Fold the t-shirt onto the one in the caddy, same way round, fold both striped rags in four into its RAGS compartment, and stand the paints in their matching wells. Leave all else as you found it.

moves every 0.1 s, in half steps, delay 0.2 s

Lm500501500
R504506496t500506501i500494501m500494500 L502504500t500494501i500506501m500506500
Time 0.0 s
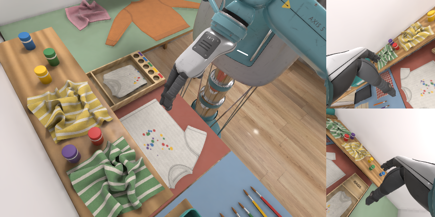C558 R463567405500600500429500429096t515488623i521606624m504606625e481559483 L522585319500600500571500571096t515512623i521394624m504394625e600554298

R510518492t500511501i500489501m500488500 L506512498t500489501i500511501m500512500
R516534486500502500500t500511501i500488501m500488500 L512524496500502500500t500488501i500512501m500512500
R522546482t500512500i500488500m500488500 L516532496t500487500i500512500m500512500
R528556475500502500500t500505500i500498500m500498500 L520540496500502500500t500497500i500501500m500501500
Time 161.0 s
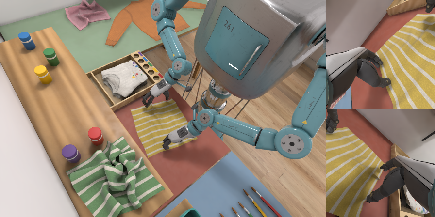C558 R517703386499600500408499461091t515496624i521601626m504602625e519635464 L537708335498600499592502540051t515486625i521421625m504420625e614627308

R500502500t500507500i500490499m500488500
Rt500505500i500490500m500494500
R500502500t500509500i500498501m500499500
Rt500501500i500498500m500498500
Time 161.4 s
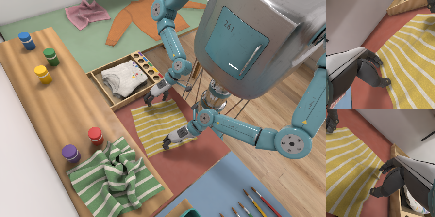C558 R517703386499600499408499461061t515511624i521587625m504587625e519635464 L537708335498600499592502540051t515486625i521421625m504420625e614627308

R500502500500500502500t500503500i500496500
Rt501509499i500490499m500494499
Rt500498500i501500500m500499500
R500502500i500502500m500499500
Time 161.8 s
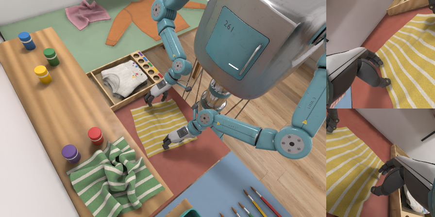C558 R517704386499600499408498461053t515515624i521582625m504583625e519635464 L537708335498600499592502540051t515486625i521421625m504420625e614627308

hold
hold
hold
R498502500
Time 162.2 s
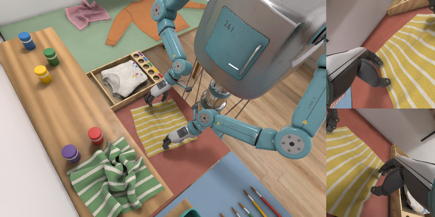C558 R517704386498600499408498461052t515514624i521581625m504581625e519635464 L537708335498600499592502540051t515486625i521421625m504420625e614627308

R496504498
R494508498
R494508496 L500502500
R494510496
R492510496
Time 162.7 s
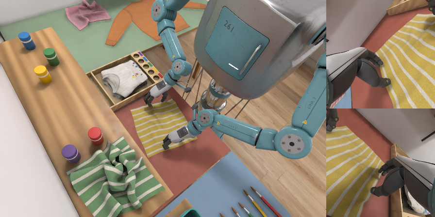C558 R517705386498600500408498461053t515513624i521581625m504581625e519635463 L537708335498600499592502540051t515486625i521421625m504420625e614627308

R492510496 L500502500
R492510496
R494508496
R496506498
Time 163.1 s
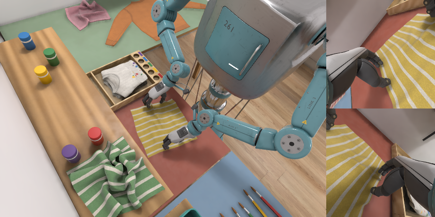C558 R515707385498600499408498461053t515513624i521581625m504581625e519635462 L537708335498600499592502540051t515486625i521421625m504420625e614627308

hold
hold
R500500500
hold
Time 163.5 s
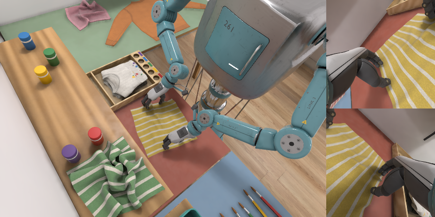C558 R514708385498600499408498461053t515513624i521581625m504581625e519636462 L537709335498600499592502540051t515486625i521421625m504420625e614627308

hold
R500502500 L500504500
R500506500 L500506500
R500508500 L500508500
R500506500 L500508500
R500506500 L500508500
R500506500 L502508500
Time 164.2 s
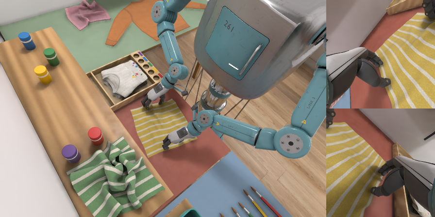C558 R514709385498600500408498461053t515513624i521581625m504581625e520636462 L537710335498600499592502540051t515486625i521421625m504420625e614628308

R500506500
R500508500 L502506500
hold
hold
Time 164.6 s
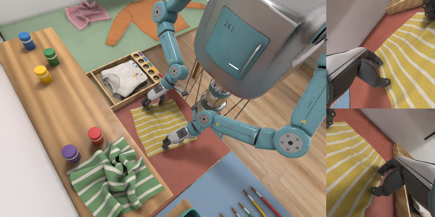C558 R514710385498600499408498461053t515513624i521581625m504581625e520636461 L537710335498600499592502540051t515486624i521421625m504420625e614628309

Rt501499501
Rt502499501
Lt501500500
hold
Rt502502500i500497500m500497500 Lt501497500i500503500m500502500
Rt501504500i500495500m500495500 Lt500495500i500505500m500505500
R502506502i500495500 Li500505500
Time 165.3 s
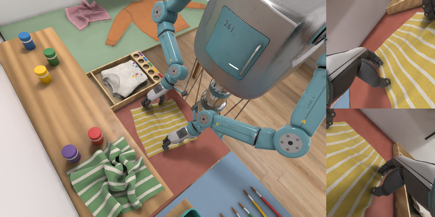C558 R514710385499600500408499461053t514513625i521581625m504581625e520636461 L537710335499600499592502540051t515486624i521421625m504420625e614628308

R500506502498500502500t501505500i500495500m500495500 Li500505500m500505500
Ri500495500m500495500 Lt501496500i500505500m500505500
Rt501505500i500495500m500495500 Lt501496500i500505500
Ri500495500m500495500 Lt501495500i500505500m500504500
